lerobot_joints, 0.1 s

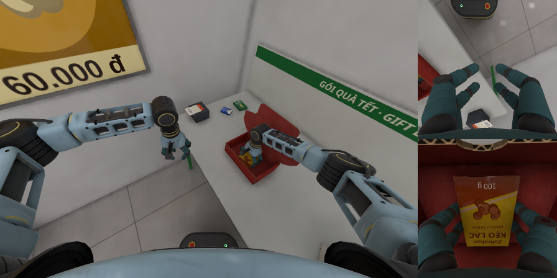R joints 55 31 -80 61 67 -68 1, 529 -228 20, -1 0 -100, 86 51 0, 79, tips 19 -48 131, 19 47 131, -19 48 131, -19 -48 131. L joints 81 42 -90 111 81 -87 -20, 429 124 228, 1 0 -100, -1 100 0, 25, tips 19 21 131, 19 -21 131, -19 -21 131, -19 21 131. Torso joints 817. Base. Head 0 52. Camera 130 0 710, 61 0 -79, 0 -100 0
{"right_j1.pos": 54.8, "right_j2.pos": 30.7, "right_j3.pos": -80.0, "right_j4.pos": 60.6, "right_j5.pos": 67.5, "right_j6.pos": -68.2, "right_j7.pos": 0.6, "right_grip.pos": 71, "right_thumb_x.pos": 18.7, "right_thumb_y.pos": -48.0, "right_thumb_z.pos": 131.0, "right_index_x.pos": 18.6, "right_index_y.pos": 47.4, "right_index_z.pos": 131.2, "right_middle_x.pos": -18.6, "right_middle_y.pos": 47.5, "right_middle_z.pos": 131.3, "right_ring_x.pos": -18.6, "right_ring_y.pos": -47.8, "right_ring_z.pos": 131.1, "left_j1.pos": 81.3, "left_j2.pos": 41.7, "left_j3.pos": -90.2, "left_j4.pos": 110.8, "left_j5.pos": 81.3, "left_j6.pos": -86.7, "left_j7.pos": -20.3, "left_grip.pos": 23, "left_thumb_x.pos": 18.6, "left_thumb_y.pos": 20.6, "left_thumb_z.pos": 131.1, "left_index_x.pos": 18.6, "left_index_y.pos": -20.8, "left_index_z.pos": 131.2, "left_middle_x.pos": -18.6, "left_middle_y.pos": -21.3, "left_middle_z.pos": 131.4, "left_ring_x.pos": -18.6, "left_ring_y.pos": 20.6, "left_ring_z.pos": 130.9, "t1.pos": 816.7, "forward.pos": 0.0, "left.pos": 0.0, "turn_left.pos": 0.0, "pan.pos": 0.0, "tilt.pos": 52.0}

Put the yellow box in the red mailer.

{"right_j1.pos": 54.8, "right_j2.pos": 30.6, "right_j3.pos": -79.9, "right_j4.pos": 60.4, "right_j5.pos": 67.6, "right_j6.pos": -68.4, "right_j7.pos": 0.5, "right_grip.pos": 75, "right_thumb_x.pos": 18.7, "right_thumb_y.pos": -51.3, "right_thumb_z.pos": 130.9, "right_index_x.pos": 18.6, "right_index_y.pos": 51.0, "right_index_z.pos": 131.1, "right_middle_x.pos": -18.6, "right_middle_y.pos": 51.1, "right_middle_z.pos": 131.2, "right_ring_x.pos": -18.6, "right_ring_y.pos": -51.2, "right_ring_z.pos": 131.0, "left_j1.pos": 81.3, "left_j2.pos": 41.7, "left_j3.pos": -90.2, "left_j4.pos": 110.8, "left_j5.pos": 81.3, "left_j6.pos": -86.7, "left_j7.pos": -20.3, "left_grip.pos": 23, "left_thumb_x.pos": 18.6, "left_thumb_y.pos": 20.8, "left_thumb_z.pos": 131.2, "left_index_x.pos": 18.6, "left_index_y.pos": -21.6, "left_index_z.pos": 131.6, "left_middle_x.pos": -18.6, "left_middle_y.pos": -21.0, "left_middle_z.pos": 131.4, "left_ring_x.pos": -18.6, "left_ring_y.pos": 21.0, "left_ring_z.pos": 131.0, "t1.pos": 816.7, "forward.pos": 0.0, "left.pos": 0.0, "turn_left.pos": 0.0, "pan.pos": -0.1, "tilt.pos": 51.9}
